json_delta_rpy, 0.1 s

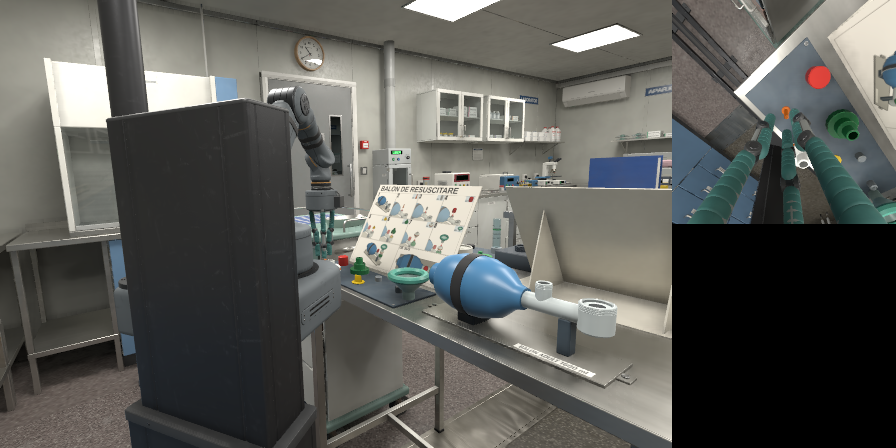R 545 148 946, -1 0 -100, 86 -51 -1, 28. Base. Camera -453 -357 1199, 90 41 -15, 41 -91 -4

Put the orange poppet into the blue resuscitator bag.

{"arm": {"position": {"x": 0.3, "y": -0.9, "z": -2.6}}}
